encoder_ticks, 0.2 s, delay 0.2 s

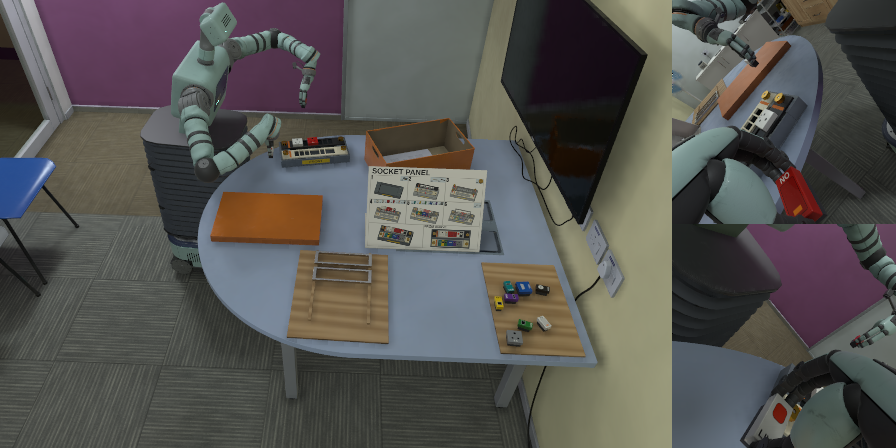R joints 36 69 -12 125 138 -100 -16, 379 -220 132, 0 0 -100, -17 99 0, 38, tips 14 13 104, 21 63 105, 6 63 105. L joints 60 75 -43 112 134 -80 -24, 453 198 123, -2 0 -100, 3 100 0, 37, tips 11 -14 104, 20 -64 105, 6 -64 105. Torso joints 161. Base. Camera 831 -1999 1419, -7 73 -68, 99 11 2
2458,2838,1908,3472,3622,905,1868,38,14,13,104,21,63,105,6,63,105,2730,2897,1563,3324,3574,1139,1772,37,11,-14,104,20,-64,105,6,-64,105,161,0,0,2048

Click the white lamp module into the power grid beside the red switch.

2456,2838,1909,3472,3622,906,1867,23,17,50,91,18,45,101,5,44,97,2851,2718,1476,3235,3423,1176,1952,22,16,-51,90,18,-44,100,5,-46,99,161,0,0,2048
